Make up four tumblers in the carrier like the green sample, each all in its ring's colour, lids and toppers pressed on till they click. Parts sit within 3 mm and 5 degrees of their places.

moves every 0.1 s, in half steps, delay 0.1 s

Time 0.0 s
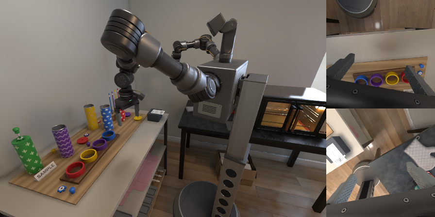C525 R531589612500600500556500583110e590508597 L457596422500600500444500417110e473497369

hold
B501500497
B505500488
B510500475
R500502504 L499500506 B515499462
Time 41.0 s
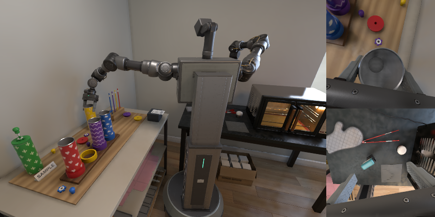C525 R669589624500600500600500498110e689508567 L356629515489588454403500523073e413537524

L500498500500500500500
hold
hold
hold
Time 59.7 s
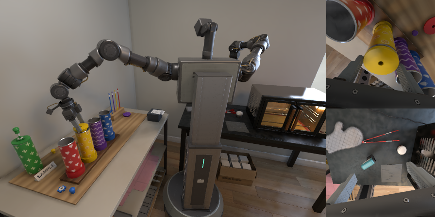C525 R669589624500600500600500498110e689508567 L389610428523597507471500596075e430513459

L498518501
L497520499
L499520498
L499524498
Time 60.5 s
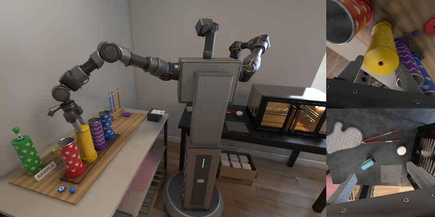C525 R670589625500600500600500498110e689508567 L389613428522597507471500596075e429516458

hold
L497512499
L498504501500500500513
hold
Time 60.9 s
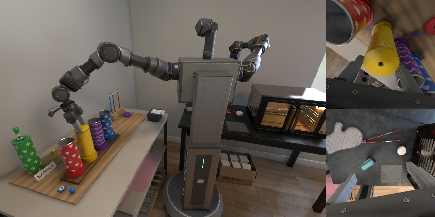C525 R670589625500600500600500498110e689508567 L389613428522597507471500596075e429516458

L499502498
hold
L503492501
L503474501
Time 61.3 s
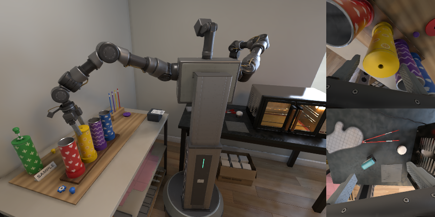C525 R669588624500600500600500498110e689508567 L389614428523597507471500596088e430515458

L502456503500502500505
L502446522499506503500
L509448547500510504500
L515466576502514506500e523434528
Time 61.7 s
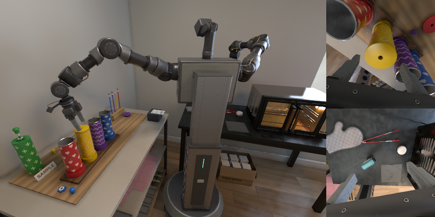C525 R669588624500600500600500498110e689508567 L389607430522597507473500596093e431509460

L519486597503518508500
L518498610504522509500
L518500610502522511500
L517502612505522511500
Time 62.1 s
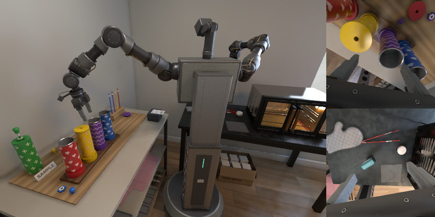C525 R669589624500600500600500498110e689508567 L393602448517598505485497599093e436496467

L519502614505524511500
L520500613504524509500
L520500613502522511500
L519504614504522509500
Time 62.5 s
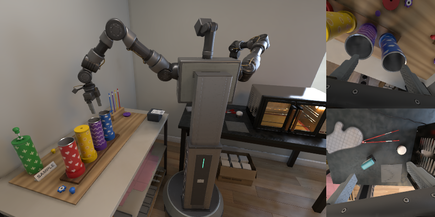C525 R669589624500600500600500498110e689507567 L396603471510599505502495600093e439487476

L519510614505522511500
L518520610505522511500
L518528610502522511500
L516538606504522509500
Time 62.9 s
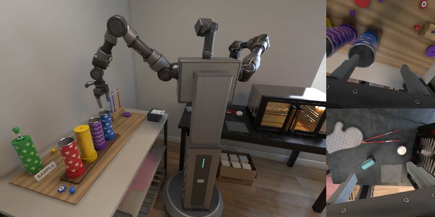C525 R669589624500600500600500498110e689507567 L400605495503600506518494598093e439484484

L518548605504522509500
L516558599504520509500
L515562593504518509500
L516566592504518509500
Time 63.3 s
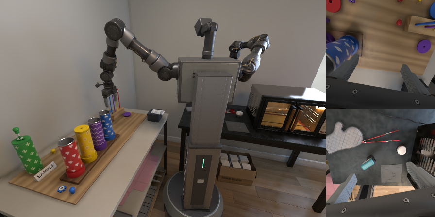C525 R669589624500600500600500498110e689507567 L404614516497600507533494594093e432489494

L516568592504518509500
L516568592501518509500
L515568593501518509500
L515568593504520509500
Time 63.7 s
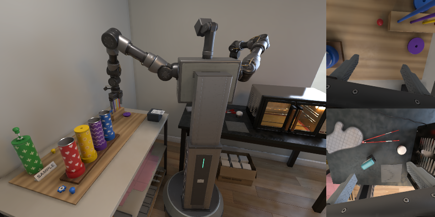C525 R669589624500600500600500498110e689508567 L407628535492599509546495589093e423502504

L516568592504520509500
L516566592504518509500e467596538
L516568592504518509500e471610536
L516566592504518509500e472628516
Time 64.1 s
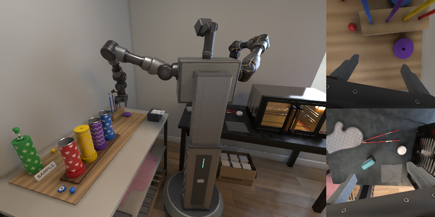C525 R669589624500600500600500498110e689508567 L410642554487598512558497582093e415520513

L516564587503518508500
L512550571502514506500
L507532548502508506500
L505516526
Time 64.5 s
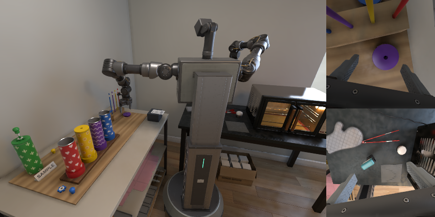C525 R669589624500600500600500498110e689508567 L413655571484597515567500574093e410549514

L504504509501502502500
L501498502
hold
hold
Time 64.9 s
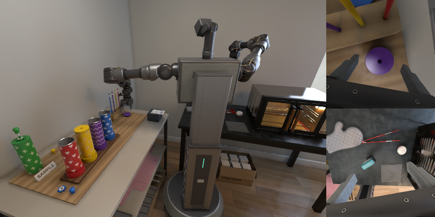C525 R669589624500600500600500498110e689508567 L413657575482597516569500573093e411558512

L499516498
L499532498
L500538500
L501532502
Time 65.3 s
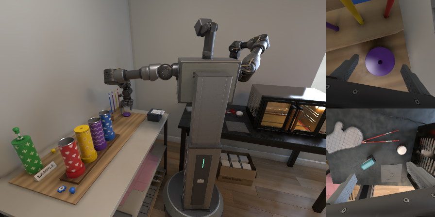C525 R669589624500600500600500498110e689508567 L413660574482597516569500573093e411562512

L500524500
L500514500
L500506500
hold
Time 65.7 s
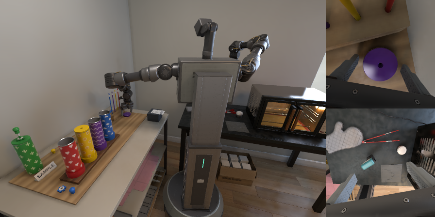C525 R669589624500600500600500498110e689508567 L413666575482597516569500573093e412567511

hold
L500500500500500500463
hold
hold
hold
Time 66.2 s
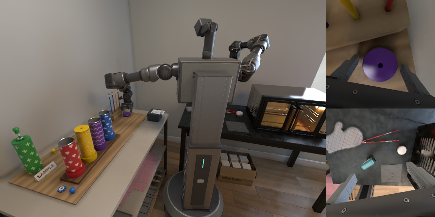C525 R669589624500600500600500498110e689508567 L413666575482597516569500573084e412568511

hold
hold
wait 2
L502476499
L500454496500498500500
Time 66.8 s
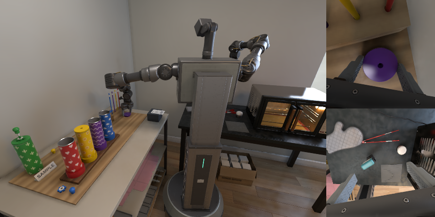C525 R669589624500600500600500498110e689508567 L413666575482597516568500573074e412568511

L494442480500490500500
L494444461500480500500
L492444443500472500500
L489444431500466500500
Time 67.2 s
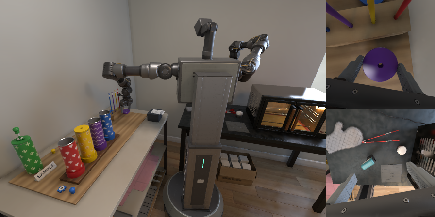C525 R669589624500600500600500498110e689508567 L412655569480597515561500579074e410550514

L486440423499462498500
L485440422499460498500
L485442422500460500500
L487442420500460500500
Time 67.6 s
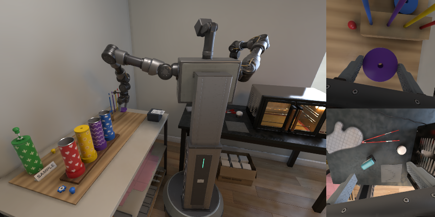C525 R669589624500600500600500498110e689508567 L409642554477597509538500593074e414524517

L486442423500462500500
L486442423500462500500
L489444424499462498500
L487442425499462498500
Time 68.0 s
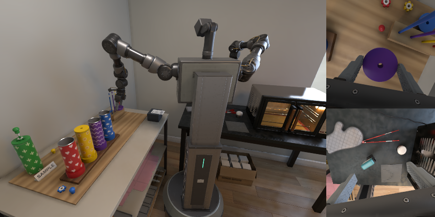C525 R669589624500600500600500498110e689508567 L407630538476597503510500599074e420507512

L486442423500462500500e538436471
L488442422500462500500
L489444424498462501500
L487444425498462501500
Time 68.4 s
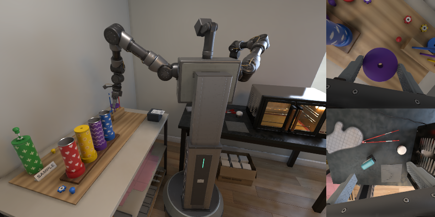C525 R669589624500600500600500498110e689508567 L404619522476597496483499599074e428494505

L488446422500460500500
L488450422499460498500
L488458422499462498500
L489466424500462500500
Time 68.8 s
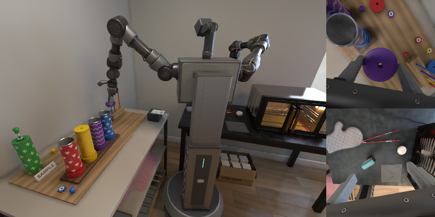C525 R669589624500600500600500498110e689508567 L402608506478597490456500590074e437484497

L489472424500462500500
L489478424500462500500
L489484424500462500500
L489490424498460501500
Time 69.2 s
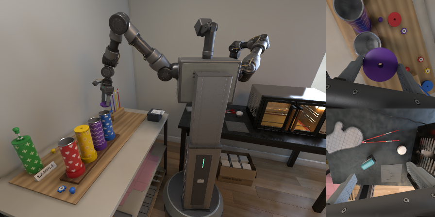C525 R669589624500600500600500498110e689508567 L400603490482597485434499575074e442480489

L489494424498460501500
L489498424499462498500
L489498424500462500500
L489500424500462500500
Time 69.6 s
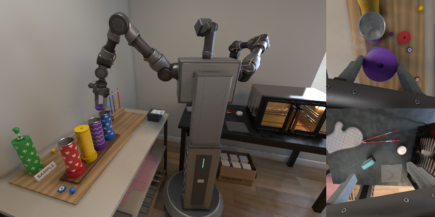C525 R669589624500600500600500498110e689508567 L398601474487597480415500553074e443481483

L490506425498462501500
L491512430500464500500
L490518444500472500500
L494522461500480500500
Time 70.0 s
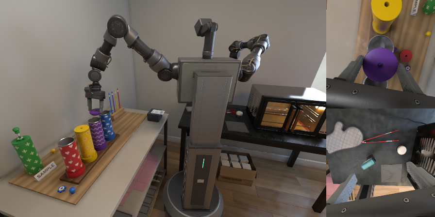C525 R669589624500600500600500498110e689508567 L396603460493597478404500529074e441485477

L497516481
hold
L500498500498500501500
hold
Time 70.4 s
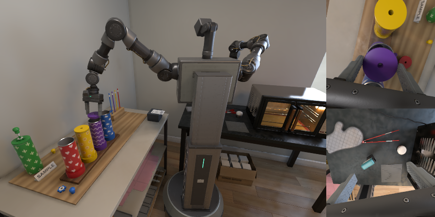C525 R669589624500600500600500498110e689508567 L395606456494597477403500523074e439488474

hold
hold
L498508489
L495514482
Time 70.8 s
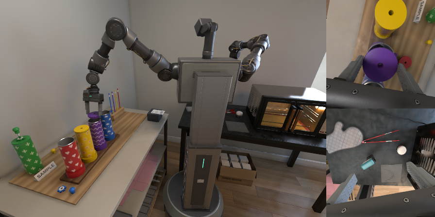C525 R669589624500600500600500498110e689508567 L395606456494597476403500523074e439488474

L495518484
L498516494
L502514499
L501512502
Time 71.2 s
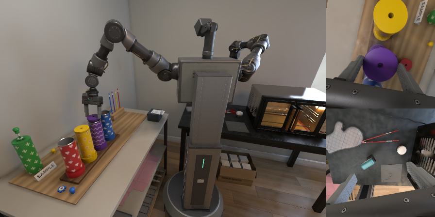C525 R669589624500600500600500498110e689508567 L394609453494597476403500523074e438491473

L500512500
L500514500
L499518498
L499520498
